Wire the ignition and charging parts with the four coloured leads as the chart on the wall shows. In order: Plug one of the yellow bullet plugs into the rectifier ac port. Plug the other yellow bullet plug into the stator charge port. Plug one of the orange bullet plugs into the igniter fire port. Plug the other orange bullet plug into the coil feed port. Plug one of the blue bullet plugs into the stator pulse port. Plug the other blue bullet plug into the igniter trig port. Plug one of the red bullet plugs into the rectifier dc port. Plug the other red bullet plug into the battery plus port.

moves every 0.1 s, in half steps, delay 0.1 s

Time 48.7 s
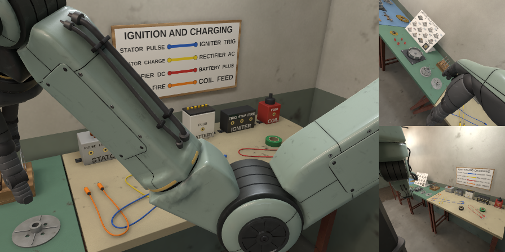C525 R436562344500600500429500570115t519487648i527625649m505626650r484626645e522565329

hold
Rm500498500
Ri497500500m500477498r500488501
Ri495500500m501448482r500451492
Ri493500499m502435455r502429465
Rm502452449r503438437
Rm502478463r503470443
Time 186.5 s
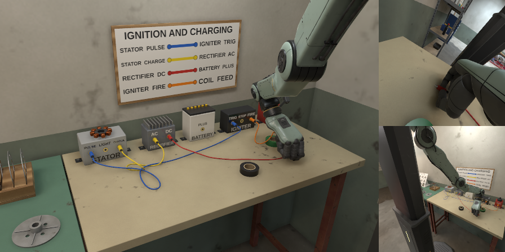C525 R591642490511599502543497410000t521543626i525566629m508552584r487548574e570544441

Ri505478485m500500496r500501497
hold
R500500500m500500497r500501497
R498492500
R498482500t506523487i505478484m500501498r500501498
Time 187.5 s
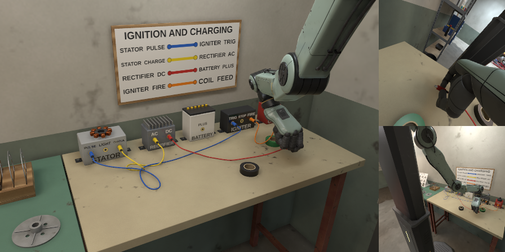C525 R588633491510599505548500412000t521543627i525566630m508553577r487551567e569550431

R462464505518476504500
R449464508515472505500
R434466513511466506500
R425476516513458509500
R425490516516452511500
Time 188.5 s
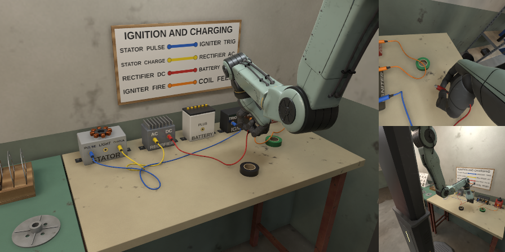C525 R552621498475592531589534471000t521543627i525566630m508553576r487551567e564561404

R423512517514448523500
R422520521512452523500
R422530521508456522500
R436530522505466517500
R455526520504476513500
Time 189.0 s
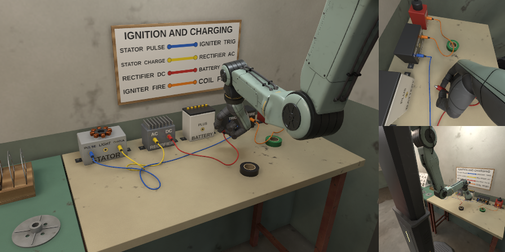C525 R529625503445581520583552517000t521543627i525566630m508553576r487551567e565562401

R473516513502486509500
R489508506
R498502502500498502500t507523487m500501499r500501500
R500502500
hold
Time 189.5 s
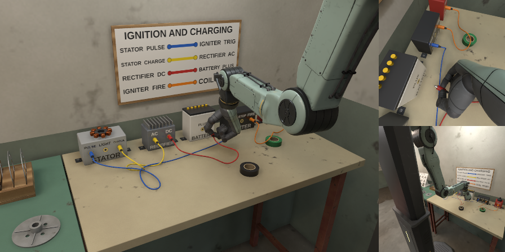C525 R522628505438577514577557528000t521543627i525566630m508554576r487551567e563561404

hold
hold
R499500504
R498502508496496499500
R495506517491488496500
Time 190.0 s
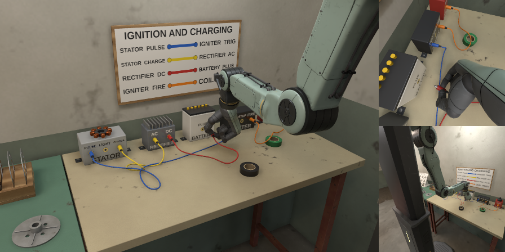C525 R522629506438577514577558528000t521543627i525566630m508554576r487552567e563561405

R491510527485482495500
R489512536481480494500
R486510538481480492500
R487506532487484493500
R489502524493492496500
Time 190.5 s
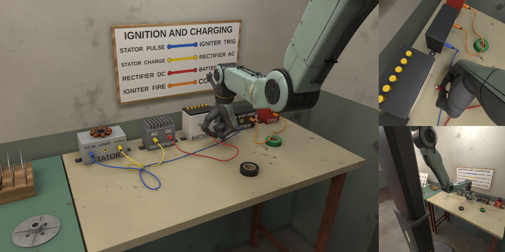C525 R519632513441580493575558532000t521543627i525566630m508554576r487552567e558554422

R492500519
R493498515
R493498513498502498500
R493496515
R493496515498504500500
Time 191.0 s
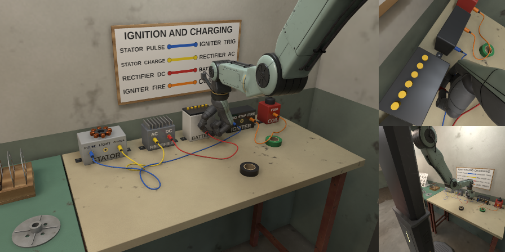C525 R517632517443581487575558532000t521543627i525566630m508554576r487552567e555549431

R491496516
R491496516500504500500t508523486
R491496516500504500500
R490494518
R493496515500500500500
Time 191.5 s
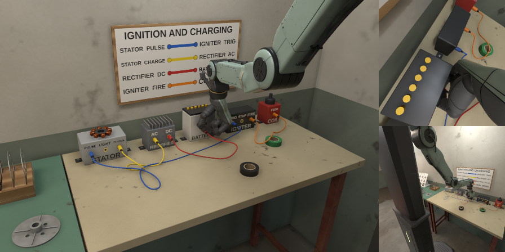C525 R516632518443581488576558528000t521543627i525566630m508554576r487552567e554546434

hold
hold
hold
R496496509502498500500
R499498506504496501500
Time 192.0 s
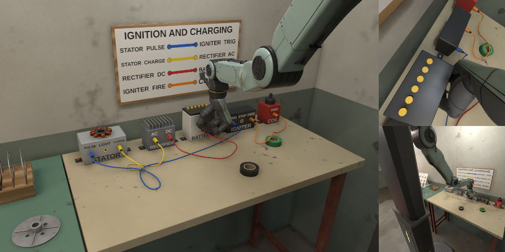C525 R516632519443581488577558528000t521543627i525566630m508554576r487552567e553546435

R502500502504494501500
R502500498504494501500
R502500498
R502500498t507524487
hold
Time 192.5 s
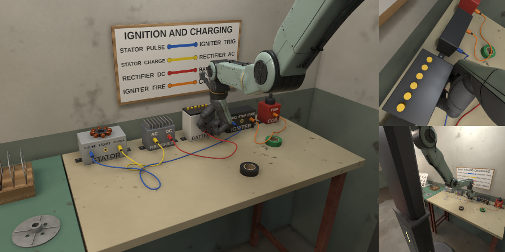C525 R516632519443581488575558533000t522543627i525566630m508554576r487552567e554548433

hold
Rt504512494i502488493
R502498498t500500499i500499500
R502496498502500500500t500499500i500501500
hold
Rt500500499
R501498496t500499499i500501499
